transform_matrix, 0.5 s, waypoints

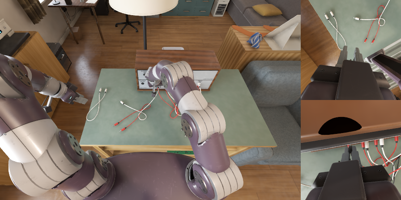R 630 -52 83, 41 -19 -89, 0 -98 21, 11. L 417 337 235, 29 -25 -92, -65 -76 0, 24. Base. Head 0 55. Camera 39 2 787, 56 0 -83, 0 -100 0
right matrix: 0.912 -0.005 0.409 0.630 0.081 -0.978 -0.191 -0.052 0.401 0.207 -0.892 0.083; gripper: 0.011
left matrix: 0.700 -0.652 0.290 0.417 -0.603 -0.758 -0.248 0.337 0.382 -0.001 -0.924 0.235; gripper: 0.024
base: 0.000 0.000 0.000
head: -0.001 0.961

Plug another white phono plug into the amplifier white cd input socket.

right matrix: 0.910 -0.006 0.415 0.647 0.080 -0.978 -0.190 -0.052 0.407 0.206 -0.890 0.083; gripper: 0.000
left matrix: 0.700 -0.652 0.289 0.417 -0.603 -0.758 -0.249 0.337 0.382 0.000 -0.924 0.235
